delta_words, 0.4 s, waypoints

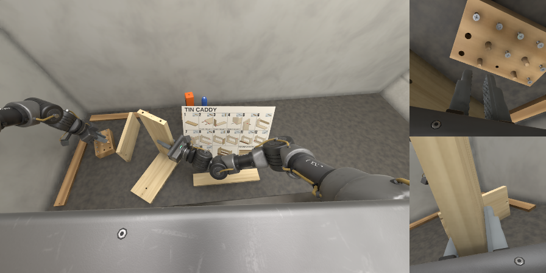R -194 583 343, -88 1 47, 47 0 88, 18. L -530 674 402, 21 97 15, -60 0 80, 17. Base. Camera 764, 0 85 53, 100 0 0

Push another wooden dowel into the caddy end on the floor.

R down 1 tipaway 0 close 18 L right 2 down 33 away 2 B500500500
